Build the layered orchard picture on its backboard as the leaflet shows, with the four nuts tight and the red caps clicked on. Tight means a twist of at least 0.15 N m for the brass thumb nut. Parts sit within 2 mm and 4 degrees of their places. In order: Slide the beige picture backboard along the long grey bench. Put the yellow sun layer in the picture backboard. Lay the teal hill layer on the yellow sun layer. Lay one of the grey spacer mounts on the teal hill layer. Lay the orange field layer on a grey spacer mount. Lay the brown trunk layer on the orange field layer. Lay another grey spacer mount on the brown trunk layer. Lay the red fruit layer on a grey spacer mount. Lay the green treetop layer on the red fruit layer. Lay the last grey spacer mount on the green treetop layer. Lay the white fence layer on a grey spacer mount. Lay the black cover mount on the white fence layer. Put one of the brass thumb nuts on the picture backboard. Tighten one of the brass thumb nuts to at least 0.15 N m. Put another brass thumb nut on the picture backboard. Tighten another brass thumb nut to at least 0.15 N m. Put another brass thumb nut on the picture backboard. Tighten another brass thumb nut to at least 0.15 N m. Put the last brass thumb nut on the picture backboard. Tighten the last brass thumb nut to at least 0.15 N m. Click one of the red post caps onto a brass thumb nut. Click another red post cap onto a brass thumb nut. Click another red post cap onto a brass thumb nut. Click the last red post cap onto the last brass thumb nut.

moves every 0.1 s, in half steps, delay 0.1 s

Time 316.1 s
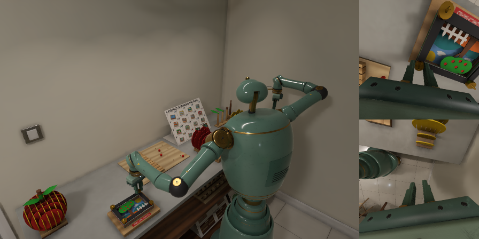C527 R676669637500600500537500593019e715617576 L435723480500600500440499420022e493675436

hold
hold
hold
L500494498
L500472500500494500500
L499446504500488500500e490476498
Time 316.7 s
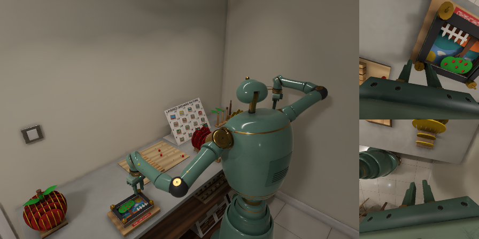C527 R676669637500600500537500593019e715617576 L436722480500600500440500420034e493674436

L497432526500482500500e476462507
L493432552500476498500e461448520
L491456580500474498500e449444536
L489484600500474500500e444448552
L488498606500474500500e445438558
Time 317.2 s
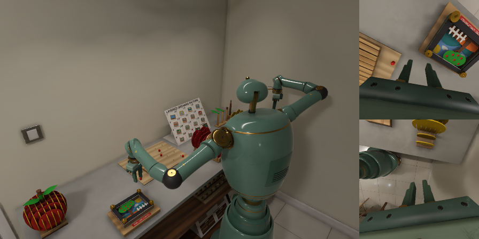C527 R676669637500600500537500593019e715617576 L434708491500600500455500411034e485664440

L489504602500472500492e448430565
L491520590500472500500
L493534574502474502500
L494542550502474502500
L496546530502476502500
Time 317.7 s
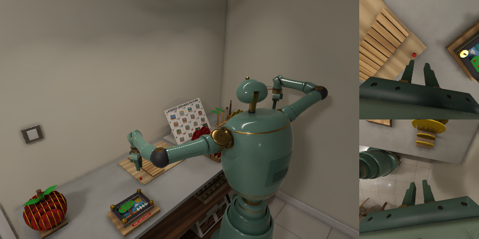C527 R676669637500600500537500593019e715617576 L432712517500600499480499402026e472649458

L497548516502480500500
L498550508502486500500
L497542504502492502500
L500530500e501512504
L500518498
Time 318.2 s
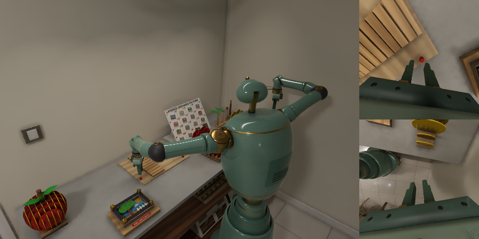C527 R676669637500600500537500593019e715617576 L431725522500600499496499400026e470647465

L500508498
L500502500
hold
hold
hold
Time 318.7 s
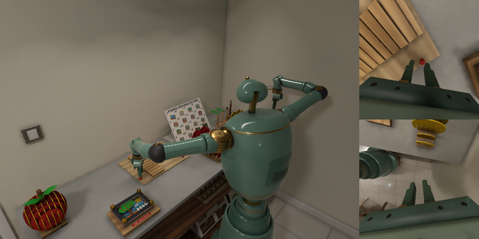C527 R676669637500600500537500593019e715617576 L431728522500600500496500400026e469649465

L498514491
L497530483
L499532487
L499528494
L500518498
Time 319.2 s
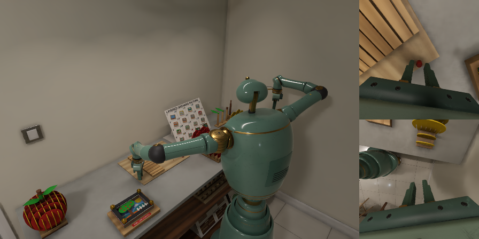C527 R676669637500600500537500593019e715617576 L431734519500600500496500400026e469650466

hold
hold
L500500498500500500474
hold
hold
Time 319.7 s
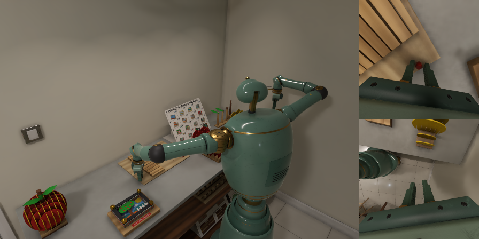C527 R676669637500600500537500593019e715617576 L431735519500600500496500400016e469650466

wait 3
L502494500
L502472500
L500444500
L500418500
L501402494
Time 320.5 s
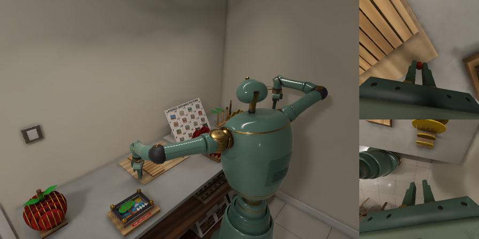C527 R676669637500600500537500593019e715617576 L431727519499600500496500400015e471649462

L500406471
L497424444
L497456416500500498500
L497486397
L496498391
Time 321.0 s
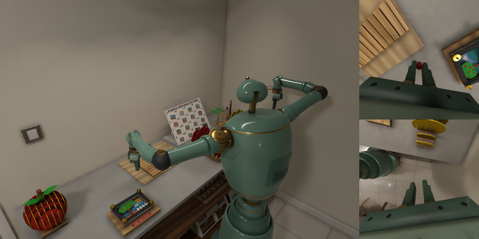C527 R676669637500600500537500593019e715617576 L430708508499600501496501400015e476651451

L496500391e544530444
L496500391e543532452
L497500389
L497500389
L497500389
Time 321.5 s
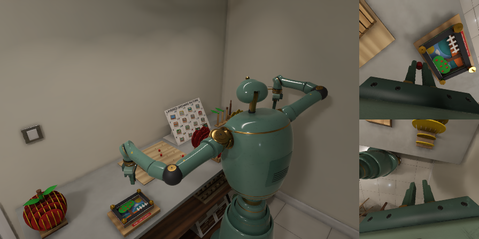C527 R676669637500600500537500593019e715616576 L429708478500600501496501400015e488659436

L496500391e534516472
L494500391e531522480
L494500391e521518486
L496502393e519510488
L498506403e514512493
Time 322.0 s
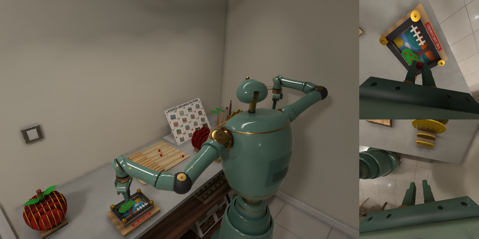C527 R676669637500600500537500593019e715617576 L428708445500600501496501400015e498664428

L498512422
L497520454
L499524484
L498518498
L500508500
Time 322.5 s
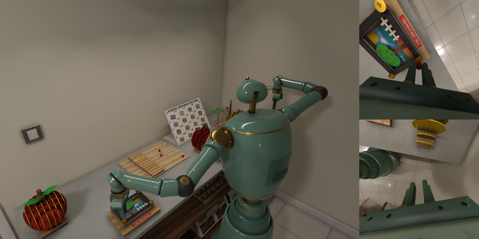C527 R676669637500600500537500593019e715617576 L428712431500600500496500400015e500666428

L500502500
L500502500
hold
hold
hold
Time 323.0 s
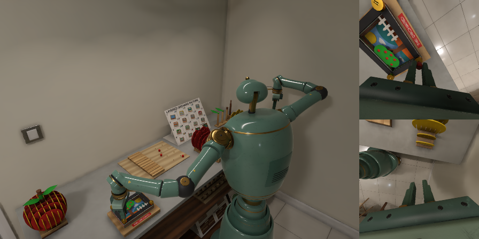C527 R676669637500600500537500593019e715617576 L428713431500600500496500400015e500667428

L500500500
L498506500
L496510501
L496510501
L496510499
L496508499
